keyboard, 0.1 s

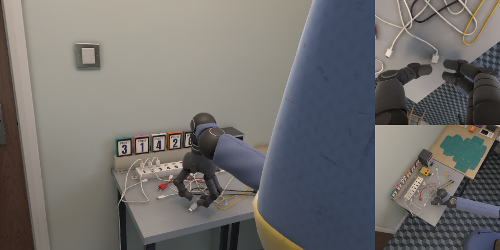R 47 561 913, -5 100 2, 90 5 -43, 21, tips 0 -23 159, 15 21 160, -15 21 160. Base. Camera 602, 1 31 95, 100 -4 0

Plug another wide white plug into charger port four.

> d3 f6 w8 i1 e4 j1 x1
